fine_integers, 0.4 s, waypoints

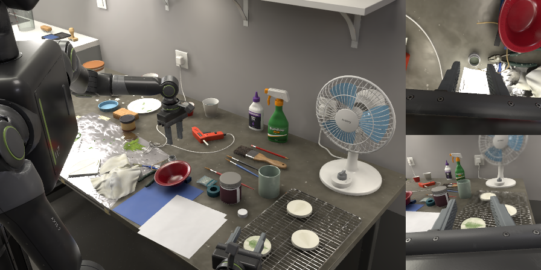R 567 -50 157, 43 90 -1, 90 -43 0, 55. L 359 543 114, 1 -1 -100, -69 -73 0, 43. Camera 462 -904 945, 0 87 -50, 100 -3 -5
56736,-4974,15710,-15346,-9714,-15217,5526,35941,54251,11373,29134,-11587,267,4326

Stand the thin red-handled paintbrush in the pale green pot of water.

56861,-4996,15613,-15345,-9705,-15216,5526,43556,49454,12681,28912,-11387,1129,3326
